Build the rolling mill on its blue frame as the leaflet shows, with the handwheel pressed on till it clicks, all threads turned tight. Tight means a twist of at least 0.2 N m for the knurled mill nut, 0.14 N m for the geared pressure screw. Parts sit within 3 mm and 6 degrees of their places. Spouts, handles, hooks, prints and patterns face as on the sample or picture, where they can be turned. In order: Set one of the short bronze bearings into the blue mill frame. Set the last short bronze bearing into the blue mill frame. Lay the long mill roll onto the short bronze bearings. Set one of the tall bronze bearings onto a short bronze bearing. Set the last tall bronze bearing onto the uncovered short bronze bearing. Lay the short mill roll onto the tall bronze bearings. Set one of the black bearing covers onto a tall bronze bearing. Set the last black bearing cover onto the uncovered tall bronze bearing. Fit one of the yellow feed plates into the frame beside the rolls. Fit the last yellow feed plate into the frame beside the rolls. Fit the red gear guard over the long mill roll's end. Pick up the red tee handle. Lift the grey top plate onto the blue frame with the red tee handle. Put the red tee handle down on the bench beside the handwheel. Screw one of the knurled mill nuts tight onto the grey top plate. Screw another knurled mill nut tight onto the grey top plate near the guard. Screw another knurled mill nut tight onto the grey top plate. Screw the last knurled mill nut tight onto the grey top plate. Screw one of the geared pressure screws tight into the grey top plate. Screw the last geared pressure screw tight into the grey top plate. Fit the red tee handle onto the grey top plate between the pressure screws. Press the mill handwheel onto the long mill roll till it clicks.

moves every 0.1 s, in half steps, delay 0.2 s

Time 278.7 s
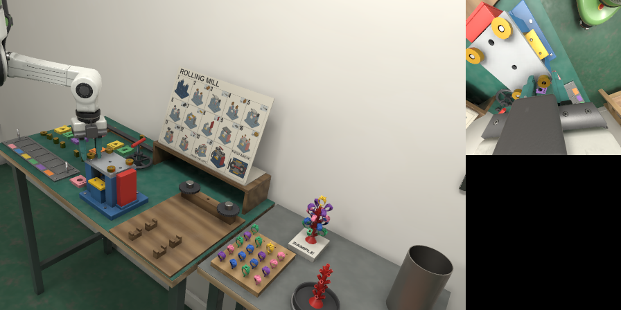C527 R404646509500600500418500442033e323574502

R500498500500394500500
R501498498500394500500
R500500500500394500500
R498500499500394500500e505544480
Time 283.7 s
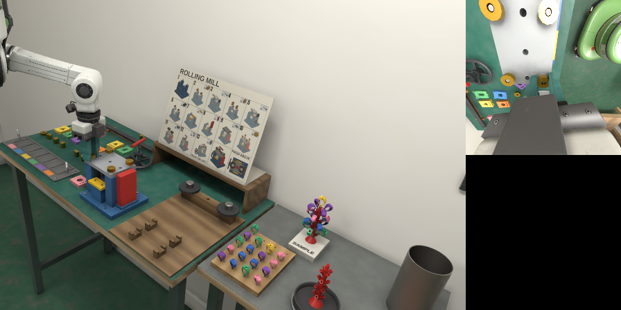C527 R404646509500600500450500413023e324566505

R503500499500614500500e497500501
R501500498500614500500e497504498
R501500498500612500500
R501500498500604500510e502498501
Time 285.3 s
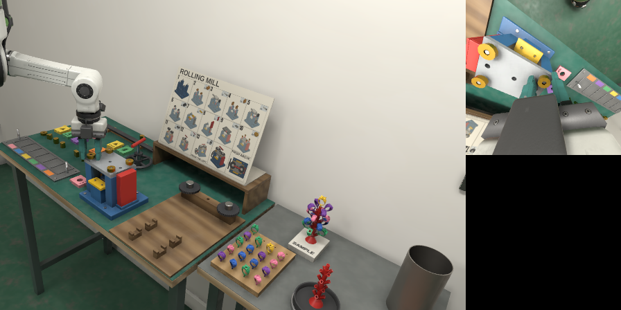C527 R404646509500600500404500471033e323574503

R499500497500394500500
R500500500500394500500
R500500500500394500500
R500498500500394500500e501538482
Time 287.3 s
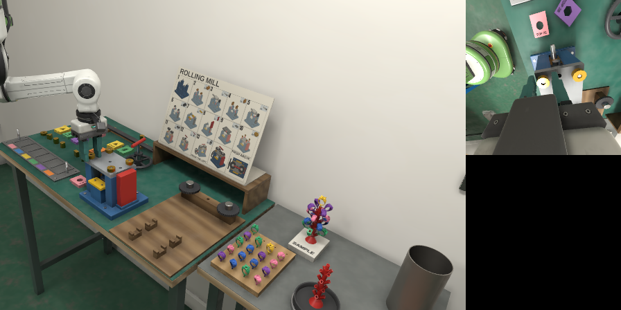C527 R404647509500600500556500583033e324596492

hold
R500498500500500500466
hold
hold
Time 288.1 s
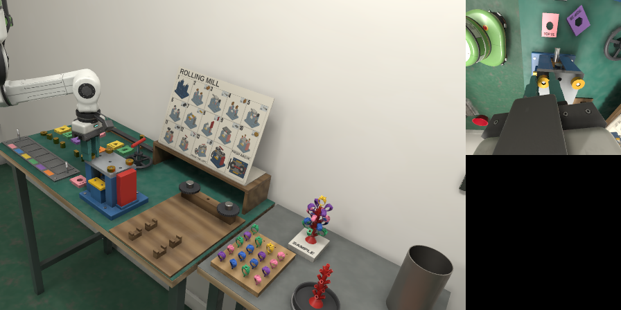C527 R404646509500600500539500592023e324600490

R500500500500548500500e493472515
R500500500501590498500
R500500500500608500500e491446527
R500500500500612500500
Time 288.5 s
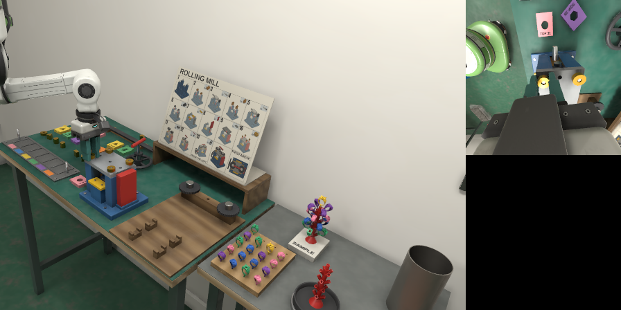C527 R404646509500600500567500574023e323595493

R500500500500614500500
R500500500500614500500e497448524
R500500500500612500500
R500500500500612500500
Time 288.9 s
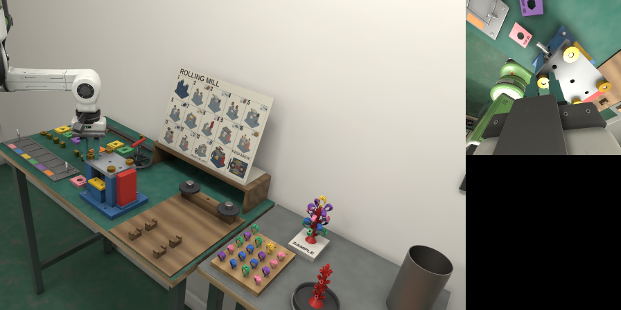C527 R404646509500600500599500510023e322587497

R500500500500614500500e504452521
R500500500500614500500
R500500500500614500500
R500500500500612500500
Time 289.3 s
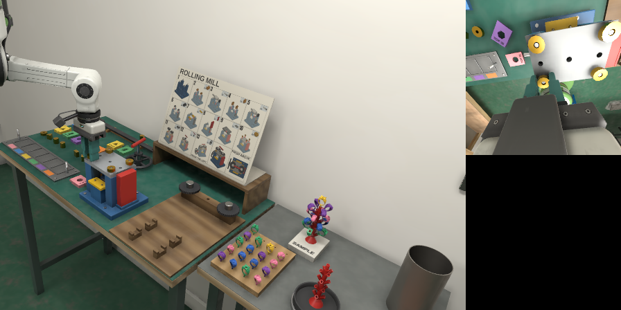C527 R404646509500600500567500426023e323574502

R500500500500612500500e510460515
R500500500500614500500e505478508
R500500500500614500500e503496502
R500500500500612500500
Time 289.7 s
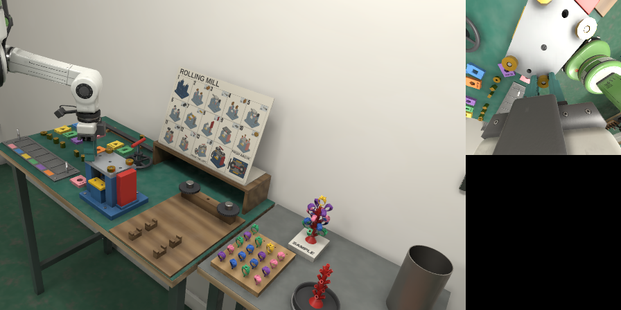C527 R404647509500600500500500400023e324568505

R500500500500614500500e501506498
R500500500500614500500
R500500500500612500500e501506498
R500500500500612500500
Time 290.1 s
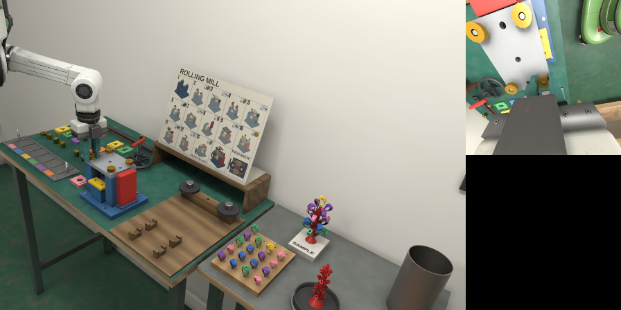C527 R404647509500600500426500433023e324567505

R500500500500614500500e503504499
R500500500500606500510e498510496
R500500500500566500500
R500500500500526500500
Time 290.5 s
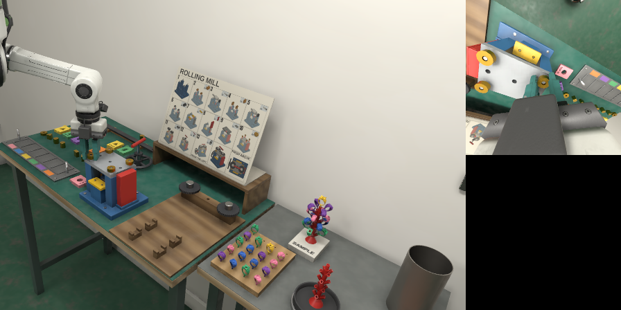C527 R404647509500600500400500510023e324566505

hold
hold
hold
hold
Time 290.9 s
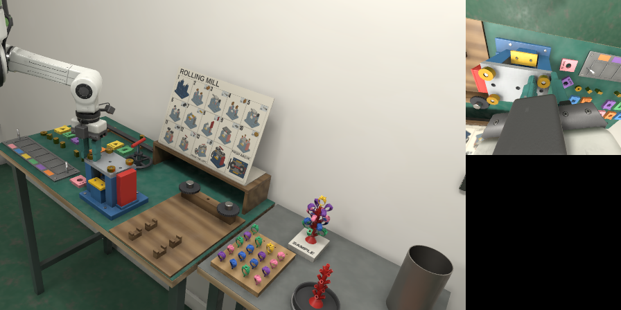C527 R404647509500600500405500530033e324567505

hold
R500500500500456500500
R500500500500412500500
R500500500500394500500
R501500498500394500500
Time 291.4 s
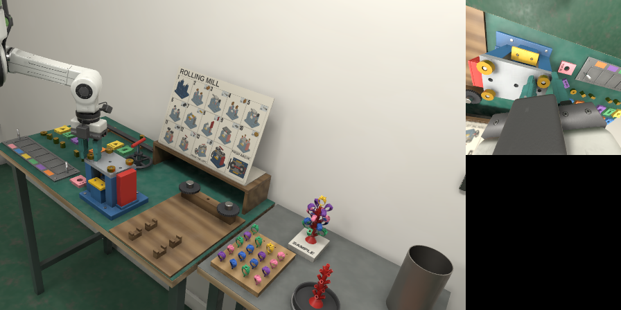C527 R404647509500600500400500508033e324568505

R500500500500394500500
R500498500500394500500
R500500500500394500500
R500500500500394500500
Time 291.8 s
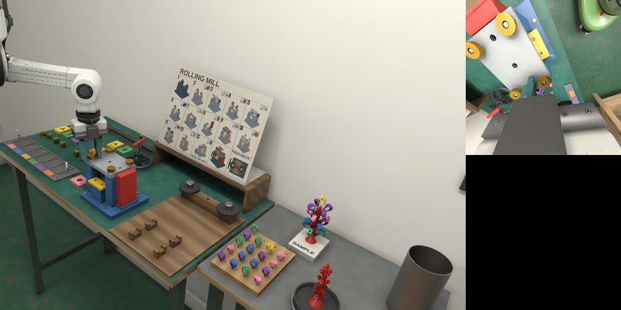C527 R404647509500600500430500428033e322579500

R501500498500394500500
R500500500500394500500e504540481
R500500500500394500500
R498500499499396502500
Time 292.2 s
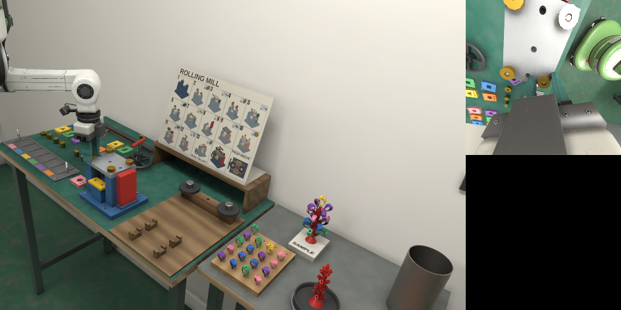C527 R404647509501600500502500400033e322589496

R501498498500396500500e509540482
R500500500500394500500e505518491
R500500500500394500500e500500500
R500500500500394500500e501502498
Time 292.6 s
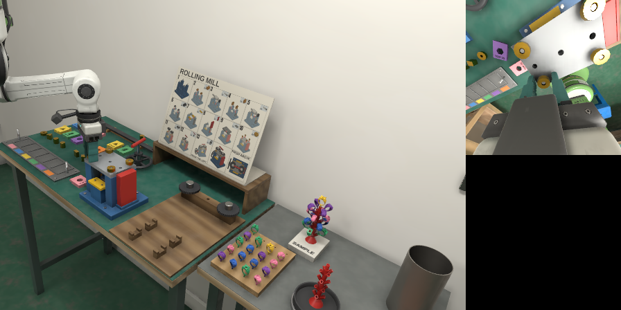C527 R404647509500600500571500430033e324596492

R500498500500394500500e499498502
R498498499500394500500e500502500
R498500499500394500500e500500500
R501500498500394500500e500498500
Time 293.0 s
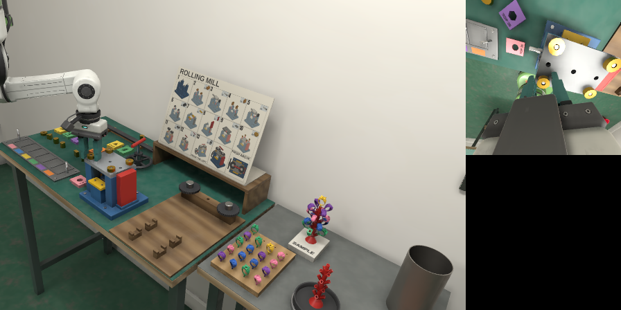C527 R404647509500600500600500491033e324596492

R500500500500394500500e501504498
R500500500500394500500e500500500
R500500500500394500500e501510494
R500498500500402500500
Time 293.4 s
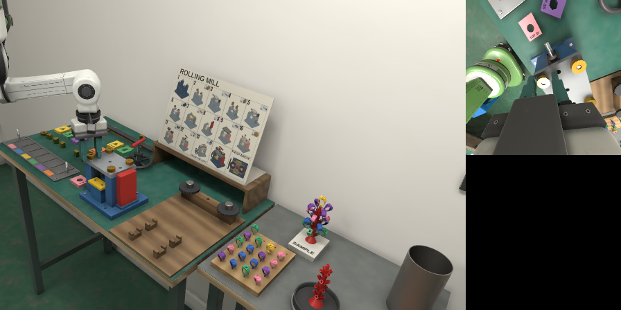C527 R404647509500600500570500572033e324596492

R501500498500438500500
R500500500501476498500
R500500500
R500498500500500500467
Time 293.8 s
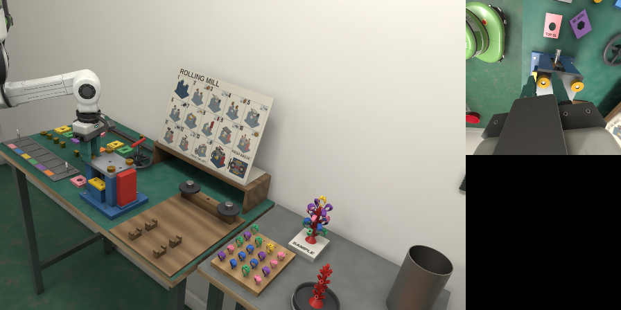C527 R404647509500600500530500595033e325601490

hold
hold
hold
hold
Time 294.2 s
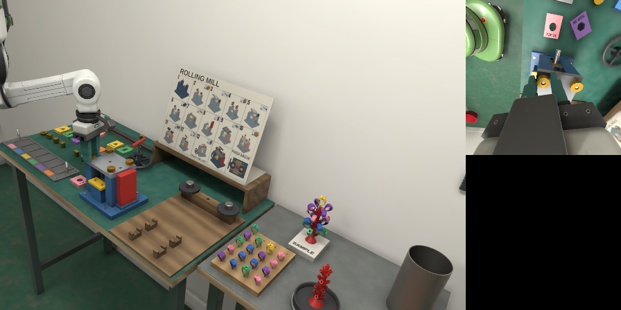C527 R404647509500600500529500596024e325601489

hold
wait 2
R500500500500546500500e492474516
R500500500500590500500
R500500500500606500500
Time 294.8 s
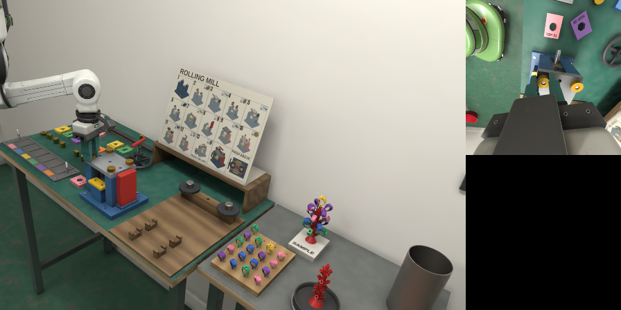C527 R404647509500600500541500591023e324599490

R500500500500608500500e493446526
R500500500500608500500
R500500500500608500500
R500500500500608500500e500452523
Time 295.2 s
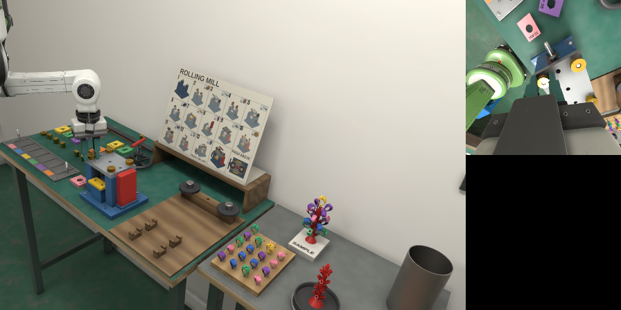C527 R404647509500600500594500535023e322588496

R500500500500608500500
R500500500500608500500
R500500500500608500500e505456519
R500500500500608500500
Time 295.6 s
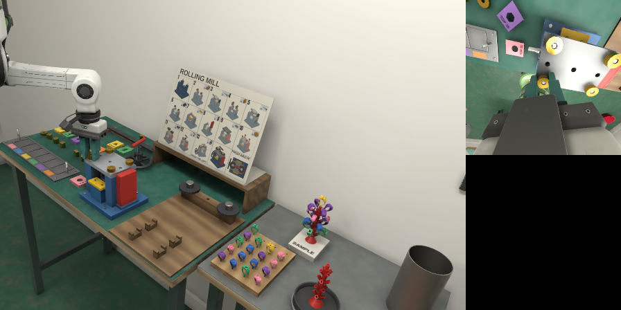C527 R404647509500600500594500466023e322581499

R500500500500608500500
R500500500500608500500e505460515
R500500500500608500500
R500500500500608500500e503482507
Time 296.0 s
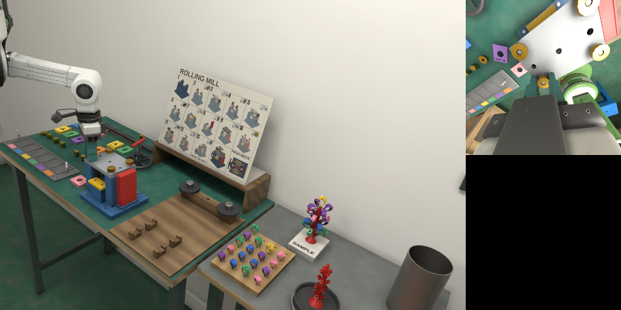C527 R404647509500600500542500409023e323572503

R500500500500608500500e502498501
R500500500500608500500e503496502
R500500500500608500500e498502499
R500500500500608500500
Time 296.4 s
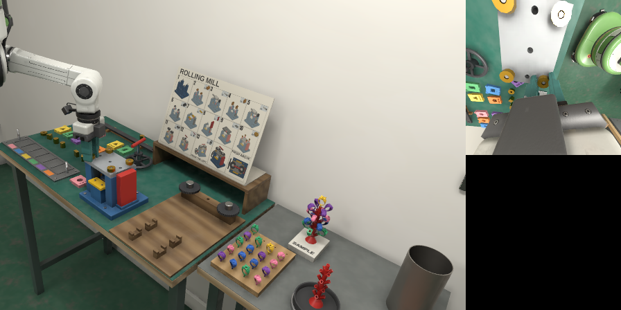C527 R404647509500600500464500407023e324567505

R500500500500608500500e500500500
R500500500500608500500e498502499
R500500500500602500500
R500500500500578500500e500500500
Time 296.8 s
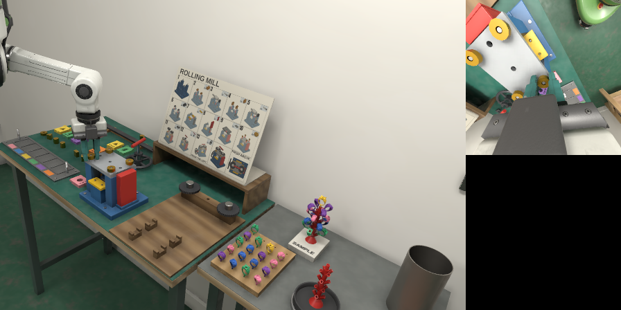C527 R404647509500600500405500470023e324567505

R500500500500550500500e495520492
R500500500500536500500
R500500500500532500500
R500500500500532500500
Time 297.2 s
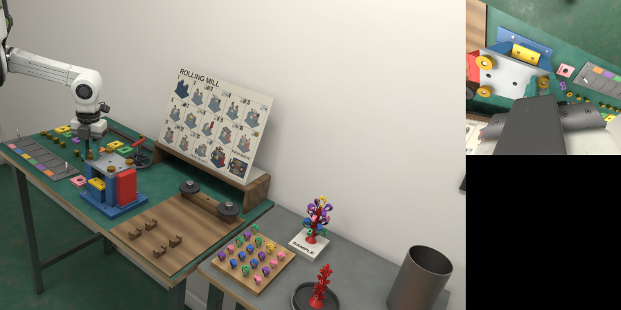C527 R404647509500600500401500511023e324568505

R500500500500532500500
R500500500500532500500
R500500500500532500500
R500500500500532500500e499510497
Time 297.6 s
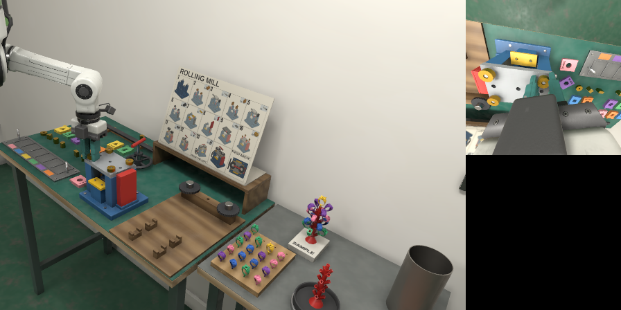C527 R404647509500600500407500538023e325566505

R500500500500532500500e498526492
R500500500500532500500
R500500500500532500500
R500500500500532500500
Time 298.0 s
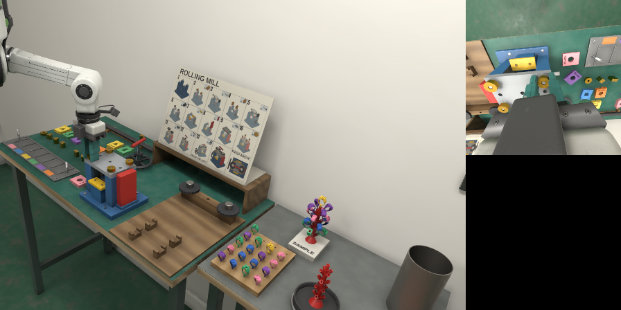C527 R404647509500600500417500556023e324568505

R500500500500532500500
R500500500500500500500
hold
hold
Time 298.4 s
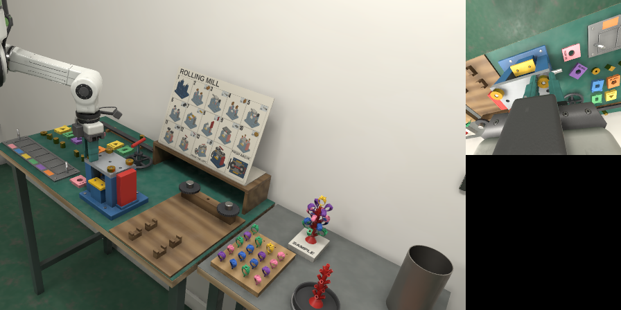C527 R404647509500600500428500569023e324567505

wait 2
R500500500500502500500
R500500500500514500500
R500500500500528500510
R500500500500524500500
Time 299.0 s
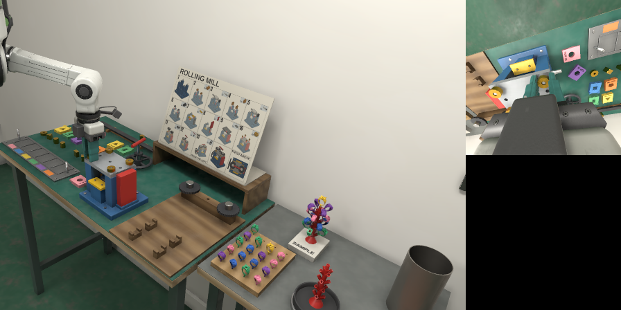C527 R404647509500600500428500569023e324567505

hold
hold
hold
hold
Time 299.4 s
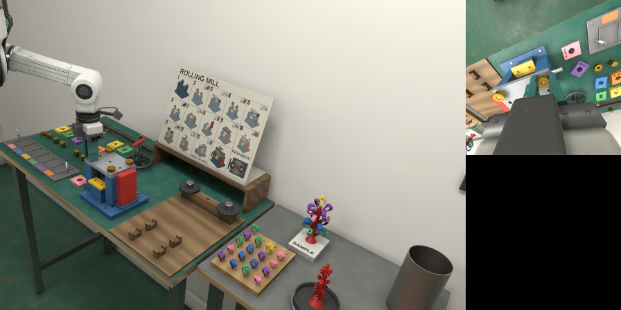C527 R404647509500600500435500576026e325566505

R500496500
R500480500e493500496
R503464499500496500500e495498497
R517464499500478500500
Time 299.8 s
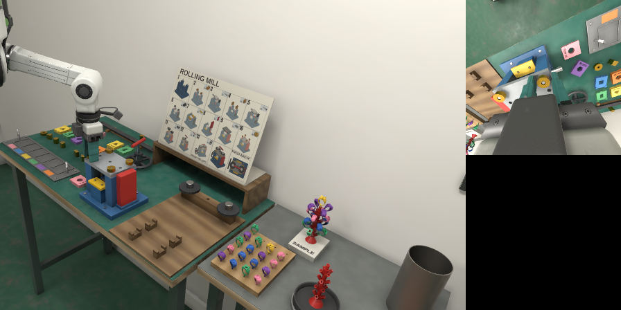C527 R404646509500600500436500576033e325566505

R536472503500458500507
R553482504500440500500
R562490505500430500500
R567496505500428500500
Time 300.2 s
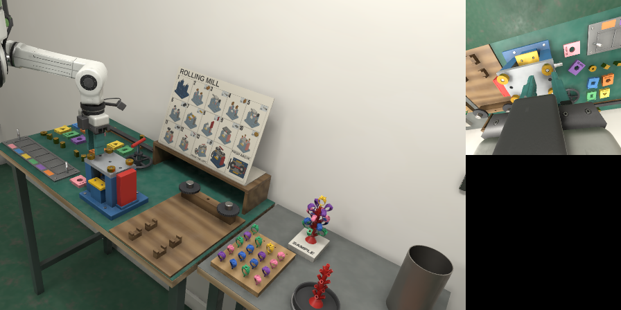C527 R411639510500600500417500555033e329567508

R566498507500428500500
R566500507500428500500
R566500507500428500500e566520522
R569502506500428500500
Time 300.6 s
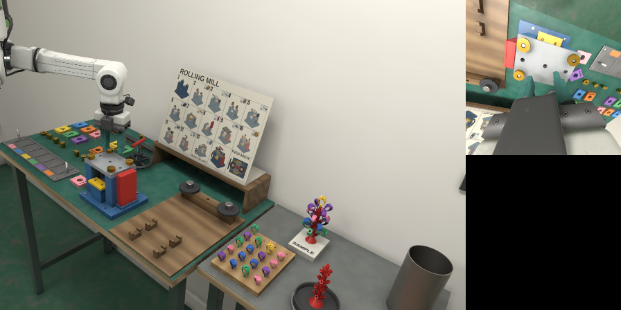C527 R423639511500600500401500512040e339572513

R567504505502428501500
R567506505503426499500
R566506507501426498500
R566508507500428500500
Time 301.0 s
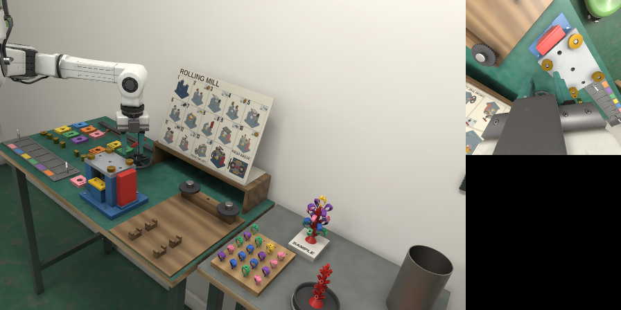C527 R440640513500600500412500453040e357578517

R566510507500428500500e565516504
R567510505501428498500
R564510506501428498500
R564514506500428500500
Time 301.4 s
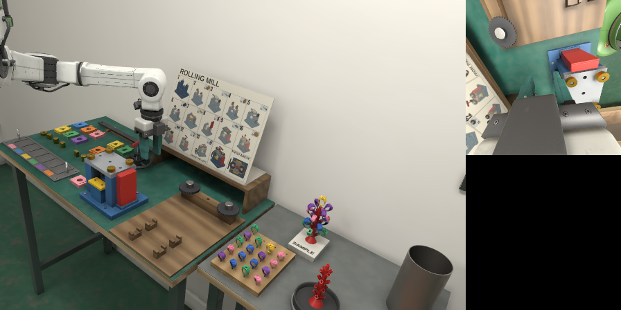C527 R454642514500600500448500414040e371583518

R564516506500428500500
R564518506500428500500e565514490
R562520505503428499500e563512489
R561524507503428499500e560516485
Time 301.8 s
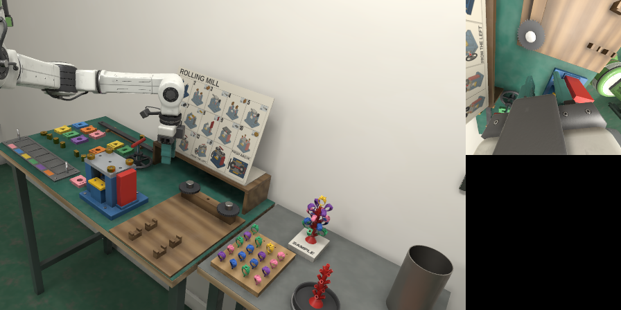C527 R466645515500600499493499400040e382587517

R558530505500428500500e558520481
R551536505500430500500e550522479
R540542503501434498500e540522480
R525540501501452498500
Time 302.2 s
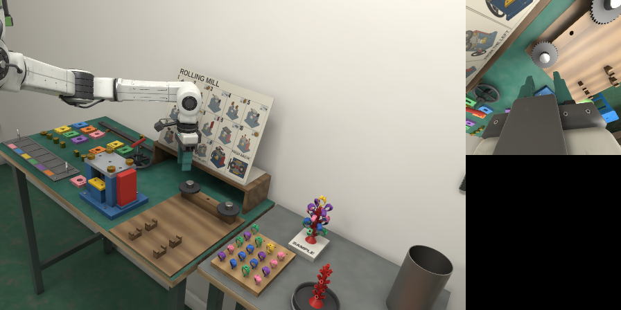C527 R479651517499600499545500411040e395590514

R511534502501472498500
R502520501
hold
R500498500500500500500
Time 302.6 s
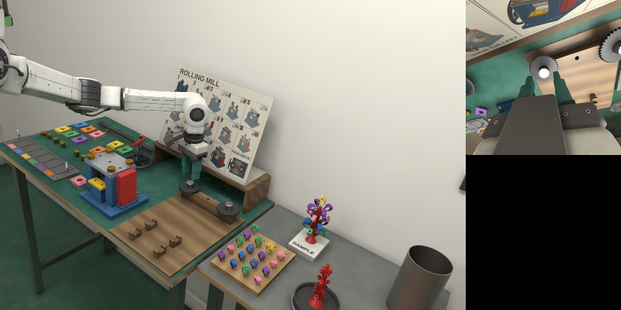C527 R483659517500600500570500428040e401594510

hold
hold
hold
R499520497
R499540497
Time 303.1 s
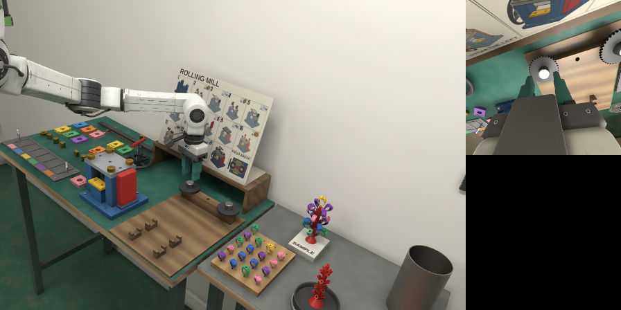C527 R484659517500600500570500429040e401595510

R499548497
R501540498
R501524498
hold
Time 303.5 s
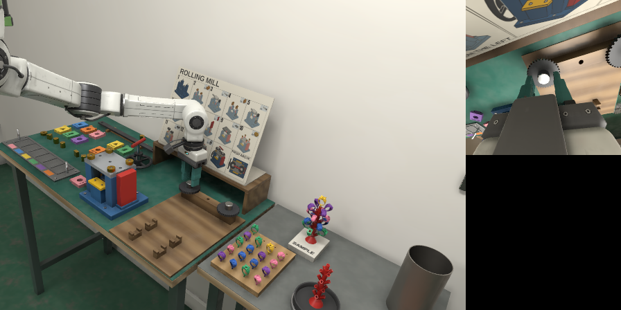C527 R483666517500600500570500429040e402598508

hold
R499498502500500500460
hold
hold
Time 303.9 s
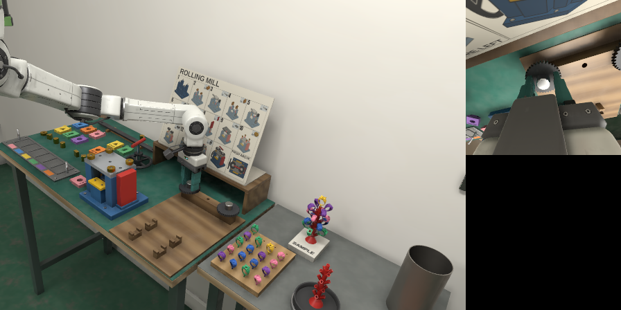C527 R484669517500600500570500429040e402599507

hold
hold
hold
hold
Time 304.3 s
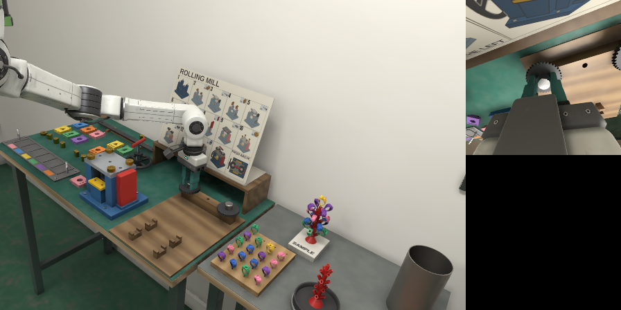C527 R484669517500600500570500429026e402599507

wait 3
R499484497
R499464497
R500436500
R498416499500496500500
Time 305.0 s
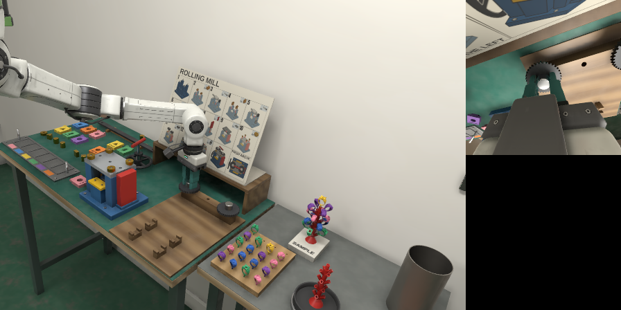C527 R483666517500600500570500429026e402598508

R484414495500478500500
R464426490500456500500e464486518
R447438484500440500500e448498513
R435444479500434500500e442508507
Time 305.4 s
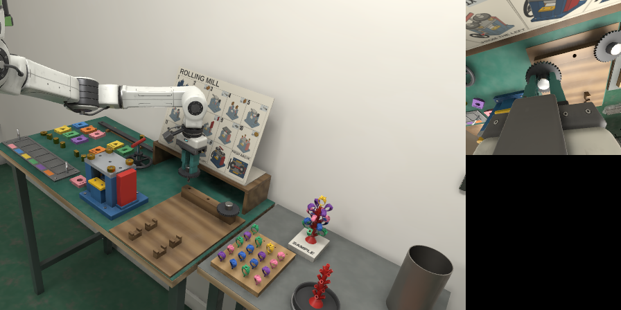C527 R481651516500600500578500437026e400594510

R430448476500430500500e437502508
R427452477500428500500e433478518
R423454477500430500500e429456525
R421456476497430501500e426444525
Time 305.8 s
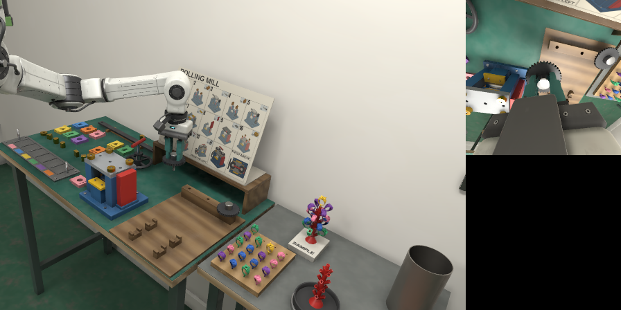C527 R468639512501600501598500481026e387594513

R422460474497428501500e425438523
R421464473497428501500e426452511
R418468474500430500500e423462503
R418476474500430500500e420472496
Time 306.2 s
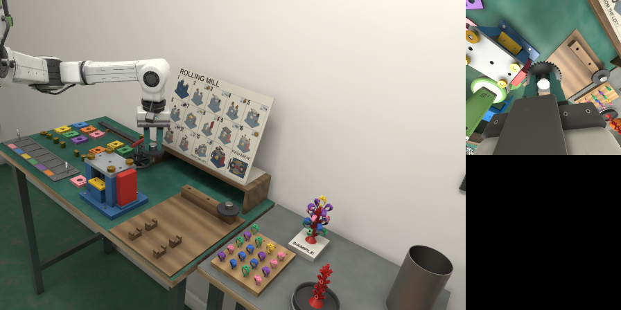C527 R451631507500600501595500533026e372584518

R420494475497432501500e423498484
R427510477497436501500e431520475
R454524484500452500500e453526476
R481528493500470500500e479524485
